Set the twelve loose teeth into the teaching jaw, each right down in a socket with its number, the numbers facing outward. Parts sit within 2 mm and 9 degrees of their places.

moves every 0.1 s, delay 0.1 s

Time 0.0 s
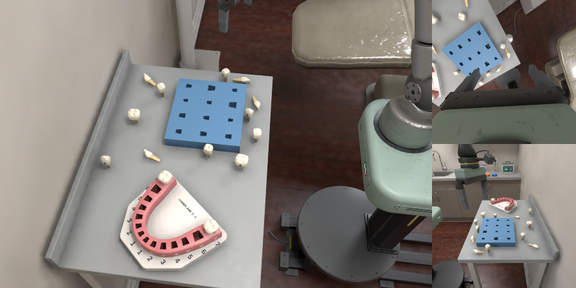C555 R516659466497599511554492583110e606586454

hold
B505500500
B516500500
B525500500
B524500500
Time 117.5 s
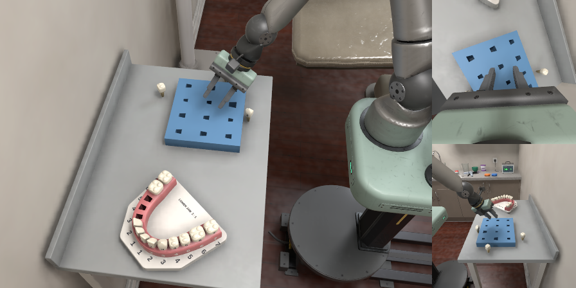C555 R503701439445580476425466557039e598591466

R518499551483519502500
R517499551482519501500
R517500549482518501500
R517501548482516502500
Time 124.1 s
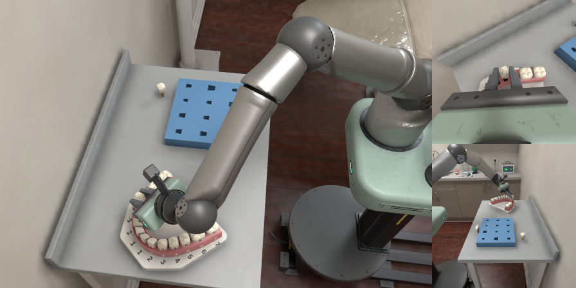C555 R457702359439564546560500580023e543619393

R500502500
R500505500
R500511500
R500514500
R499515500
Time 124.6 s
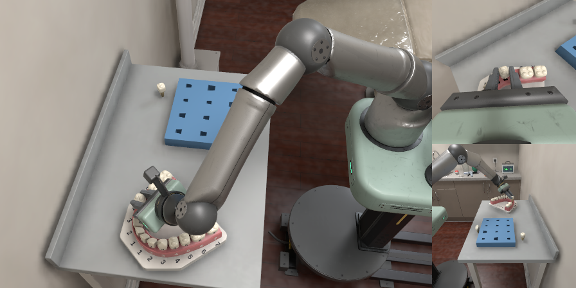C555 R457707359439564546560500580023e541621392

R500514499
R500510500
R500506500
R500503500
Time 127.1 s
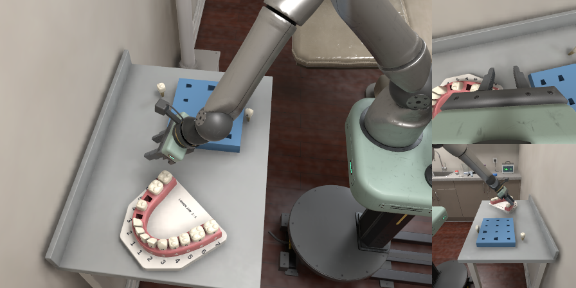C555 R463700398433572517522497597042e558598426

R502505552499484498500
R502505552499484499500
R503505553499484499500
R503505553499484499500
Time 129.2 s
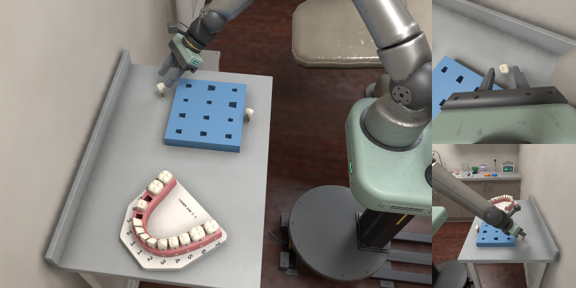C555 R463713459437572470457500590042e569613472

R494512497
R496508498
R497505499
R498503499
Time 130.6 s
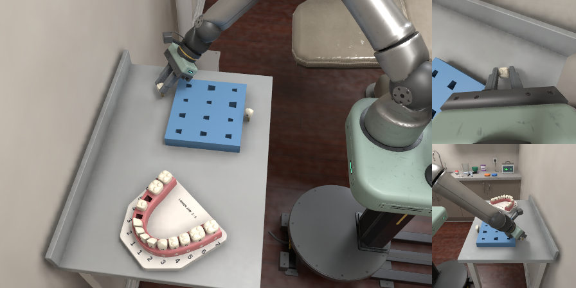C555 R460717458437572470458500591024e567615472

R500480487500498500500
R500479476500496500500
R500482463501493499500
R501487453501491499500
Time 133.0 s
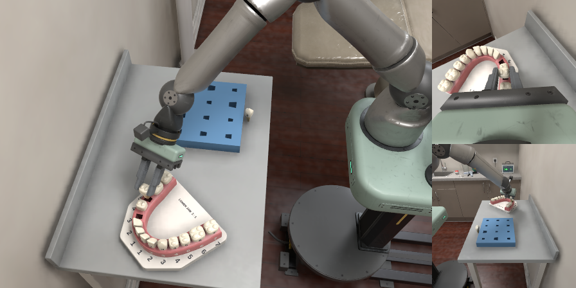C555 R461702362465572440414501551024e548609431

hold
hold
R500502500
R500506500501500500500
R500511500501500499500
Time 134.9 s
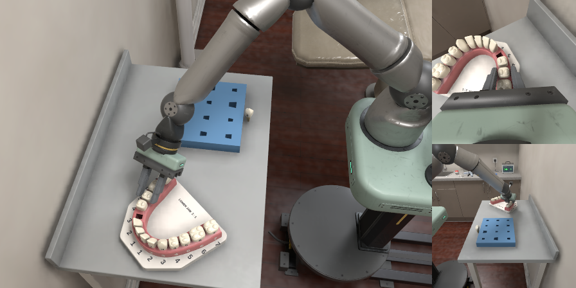C555 R461711363465572440414501551030e544614432

R502493503
R504486507501499500500
R511482514503495500500
R517483521505490500505
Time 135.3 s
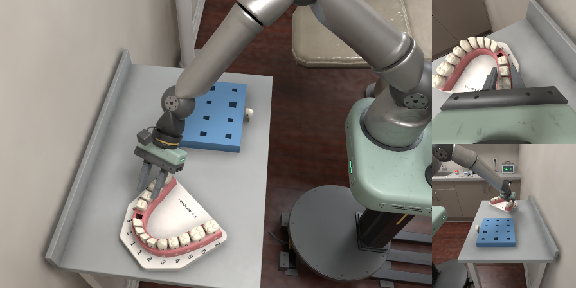C555 R464705367468574441411499546030e548609433

R524488531507484500500
R531496537509479500500
R534500540509476499500
R535501541508474499500
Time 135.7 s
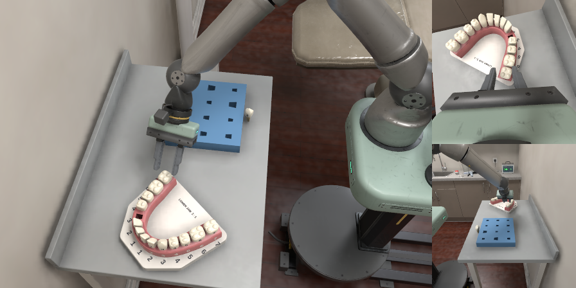C555 R478703383487582443401495515035e555603437

R536502542507472499500
R537502542506472499500e509499517
R536502542505472498500e508500518
R536502542504471497500
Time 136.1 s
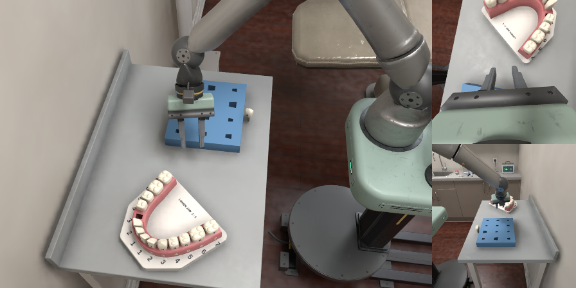C555 R492704400508586449403496478035e560602445

R536502542502471497500
R536502542500472497500
R536502543499472496500
R536502542498472495500
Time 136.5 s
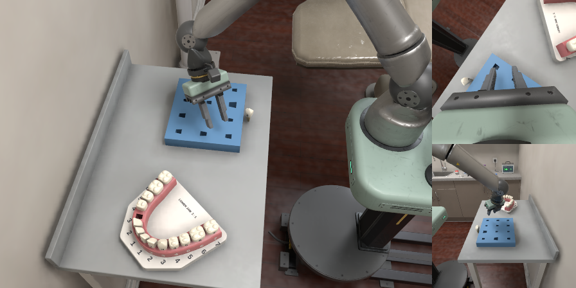C555 R510704421535585460424501435035e563602451

R533502539497474495500
R530502535497477495500e504506514
R524504526497483496500
R517506516498488497500
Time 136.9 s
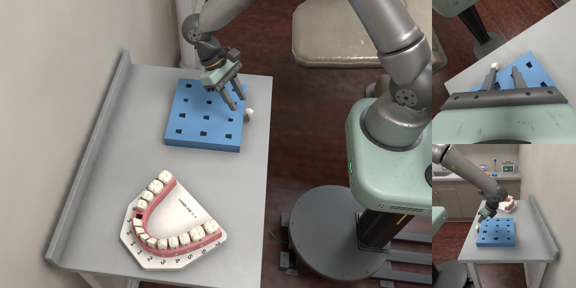C555 R521705434550581469445501416035e565604457

R510506507499493498500
R505505502
R502503500500500500500
hold
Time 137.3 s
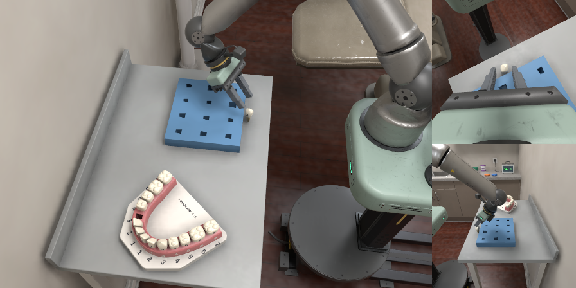C555 R524707435553580471450501413035e565605458

hold
hold
R501503500
R502507499
R504511497500501500500
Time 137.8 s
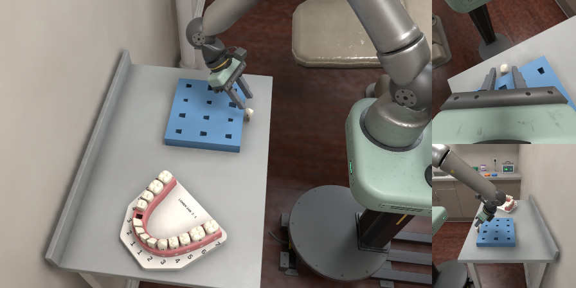C555 R525709435553580471450501413035e564605458

R506514496
R507514497500501500500
R505512497
R504509498
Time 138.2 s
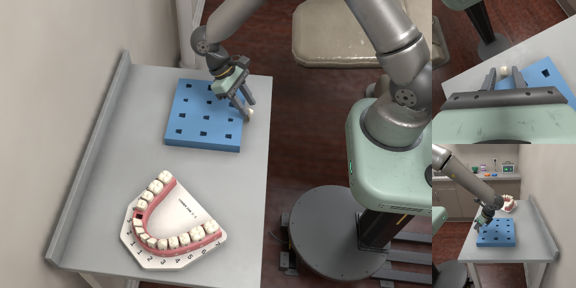C555 R527715433552580470449501414035e563607458

R502506498
R501502499
hold
R500500500500500501483
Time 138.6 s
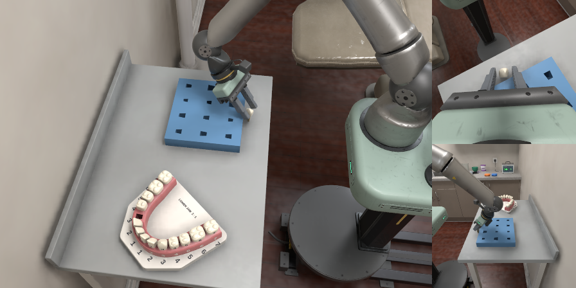C555 R528716433552580470449501414035e563607459

hold
hold
hold
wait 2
R500492500
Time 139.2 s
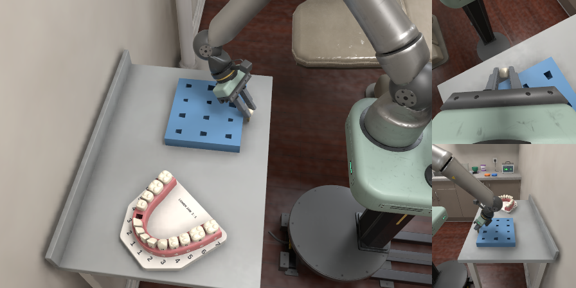C555 R528716433552580470449501414022e563607459

R500484500
R499476499500501500500
R496470496500502500500
R489473487501505500500
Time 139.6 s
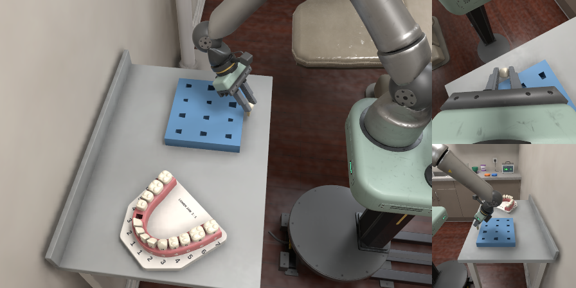C555 R527706432551581469448501415022e567601456

R481481477502508501500e500495492
R473488468502512502500
R468493463501515502500
R465495459501516502500
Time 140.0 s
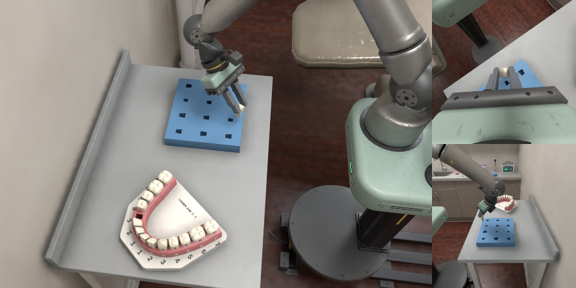C555 R516700419543582464434502425022e565601451

R465496459501516502500
R465496459501516502500
R465496459501517502500
R465495459500517502500
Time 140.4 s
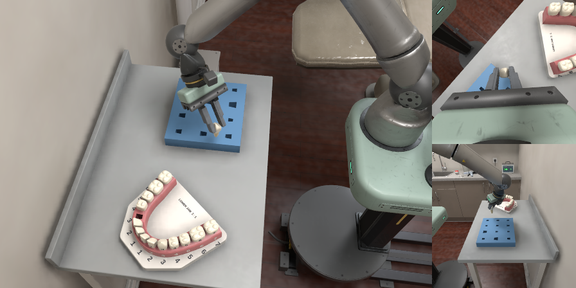C555 R500698401531584456417502444022e558603443

R465495459500516502500
R464496459500516501500e485509485
R464496459499517501500
R465495460498517501500
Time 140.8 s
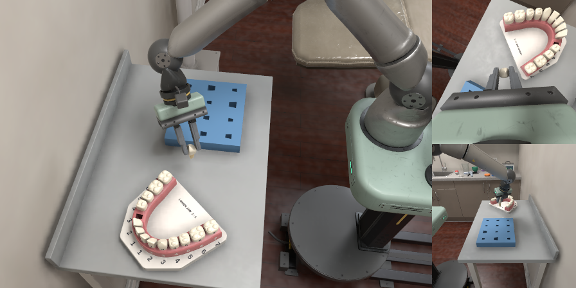C555 R484695382518584449406500467022e551606436

R465495459498516501500
R464496460498516500500
R465496460497516500500
R467497462497515500500
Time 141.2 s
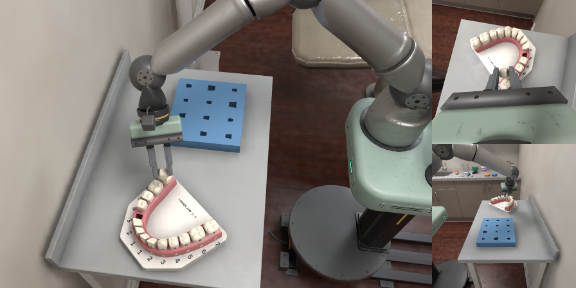C555 R468693364505582444400500491022e545612426

R470500465497514500500
R475507472497511500500
R483513481498508501500
R491515491
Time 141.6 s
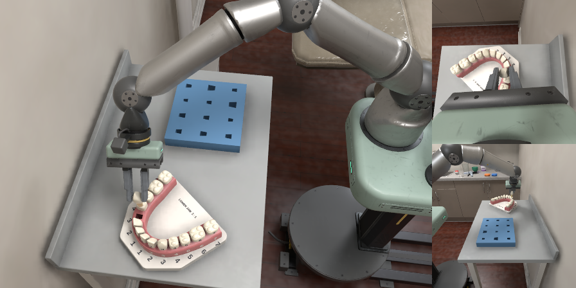C555 R458696351496580440400500508022e540618418

R497514497500502500500
R499511500
R500507500
hold
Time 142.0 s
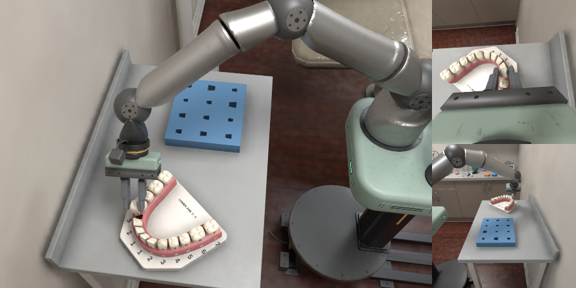C555 R457701351495580440400500509022e538621417

hold
hold
R500503500
R500506500501500500500
R501511500
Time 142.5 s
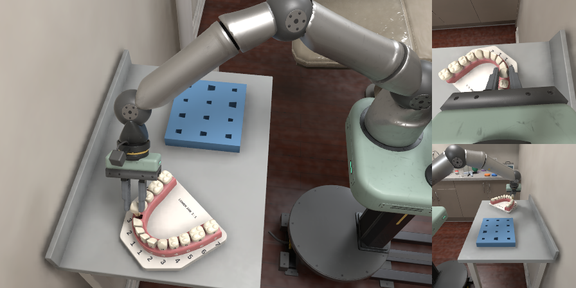C555 R457703351495581441400500509022e538621417

R501514500501499500500
R500516500
R500515500
R500511500
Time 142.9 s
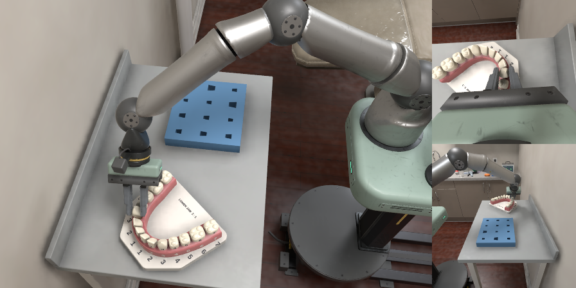C555 R457709351495581442400500508022e536624416

R500506500
R500502500
hold
hold
R500500500500500500510
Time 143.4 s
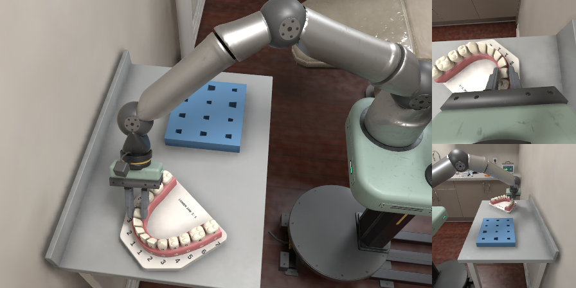C555 R457711351495581442400500508022e536625416

R500500500500500500507
hold
hold
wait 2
R500494502
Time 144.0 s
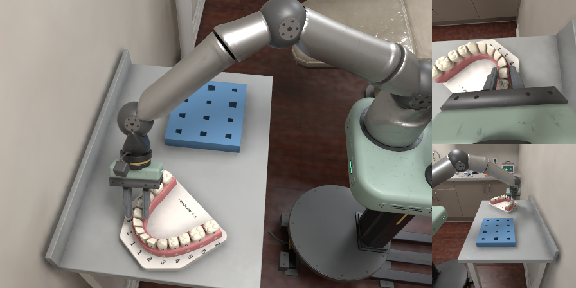C555 R457711351495581442400500508029e536625416

R501487504e504494505
R503479507e507488507
R506473509500500500532e511481507
R512470509e515476508
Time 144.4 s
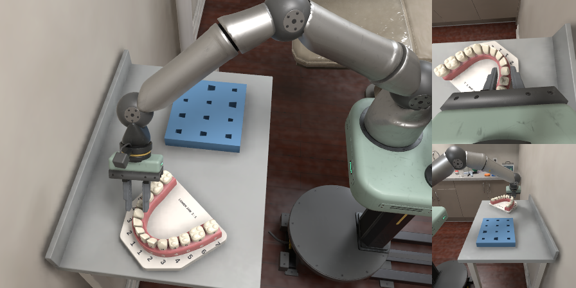C555 R458702354495581442400500509043e539620419

R516469508e518474508
R518469507e520473507
R519471507e520474507
R516478506e517481505
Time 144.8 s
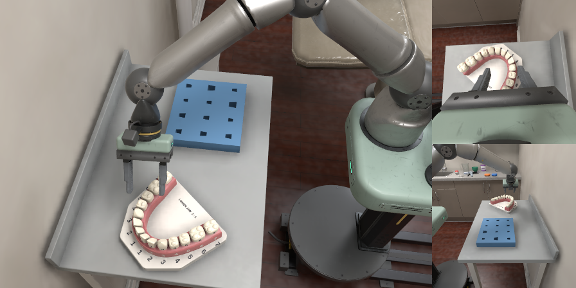C555 R466688357495581442400500509061e548608422

R510485504e511488503
R505492501e505494502
hold
hold
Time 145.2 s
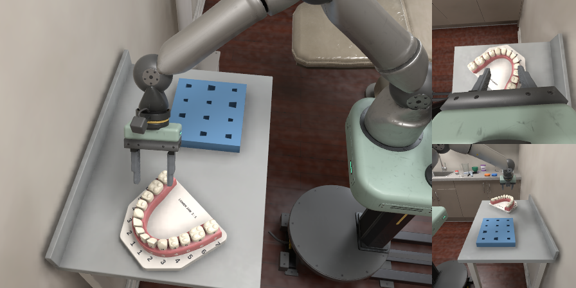C555 R469684358495581442400500509061e551604423

hold
hold
hold
hold
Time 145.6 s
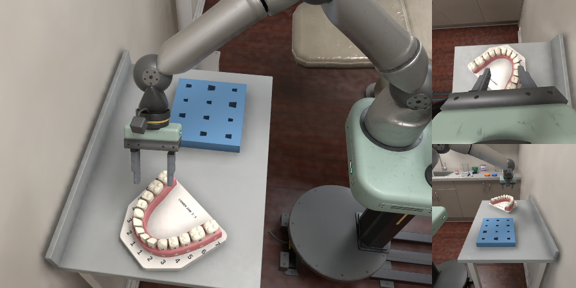C555 R469684358495581442400500508061e551604423

hold
hold
hold
hold
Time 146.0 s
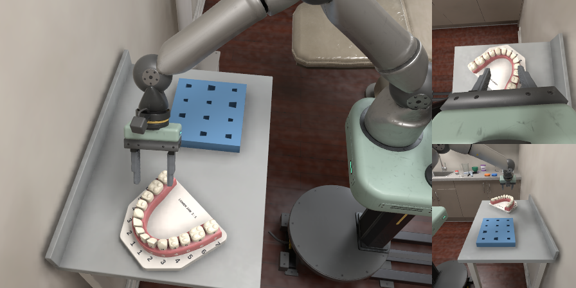C555 R469684358495581442400500508061e551604423

done
